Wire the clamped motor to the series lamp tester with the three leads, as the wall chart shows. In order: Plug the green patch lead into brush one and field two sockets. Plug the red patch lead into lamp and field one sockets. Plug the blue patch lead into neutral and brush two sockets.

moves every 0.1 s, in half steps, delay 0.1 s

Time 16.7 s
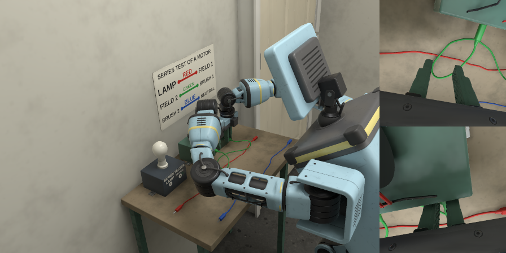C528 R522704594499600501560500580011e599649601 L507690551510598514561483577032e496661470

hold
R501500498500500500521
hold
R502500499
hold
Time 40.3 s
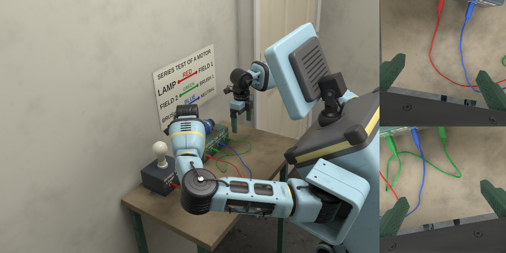C528 R537678577499600501559500580110e609636604 L485678508499600501562500579110e490644432

hold
hold
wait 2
L498500501
hold
hold
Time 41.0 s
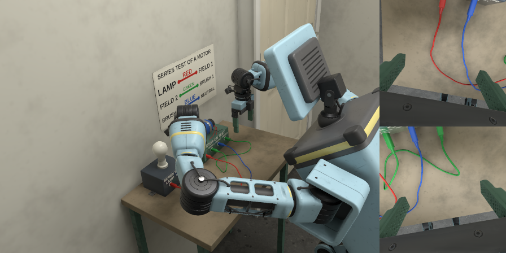C528 R538678577500600500559500580110e609636604 L485678507499600501562500579110e490643431

hold
hold
hold
hold
hold
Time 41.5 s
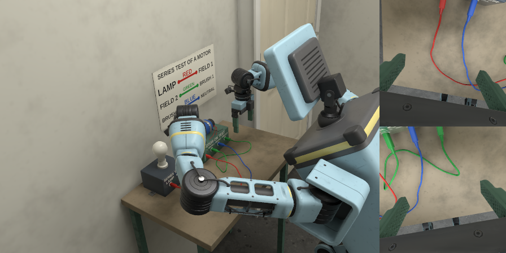C528 R538678577500600500559500580110e609636604 L485678507499600501562500579110e490643431

hold
hold
hold
hold
hold
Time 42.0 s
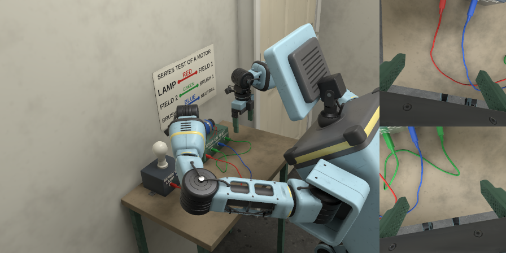C528 R538678577500600500559500580110e609636604 L485678507499600501562500579110e490643431

done
